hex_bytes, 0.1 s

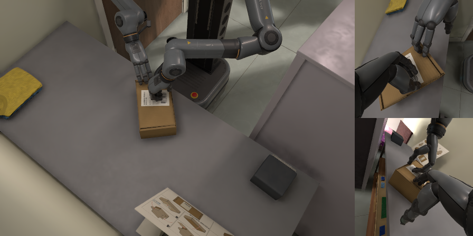R -125 1063 758, 10 98 -17, 31 -19 -93, 96, tips 17 -14 122, 29 106 123, 6 108 124, -18 107 121. L -42 1048 649, 30 95 11, 94 -31 13, 21, tips 17 -26 123, 25 -64 124, 6 -64 124, -14 -67 121. Base. Camera 1146, 1 89 45, 100 -1 0

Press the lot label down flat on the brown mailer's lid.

80080080080080080000080080080080080080080080080080080080081176D7CD800800800BE9800800800800800800800800800800800800800800800
